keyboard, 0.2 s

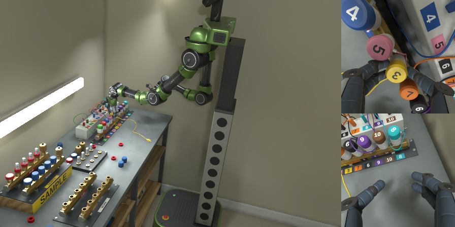R -100 977 2300, -56 82 14, 38 10 92, 50, tips 0 -34 146, 12 33 147, -12 33 147. L -315 1020 2115, 5 100 3, -66 1 75, 27, tips 0 21 143, 12 -23 145, -12 -23 145. Base. Camera 1119, 4 41 91, 99 -10 0

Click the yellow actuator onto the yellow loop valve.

L> f2 w1 x13 thumb 0 34 20 index 0 -29 12 middle 0 -29 12
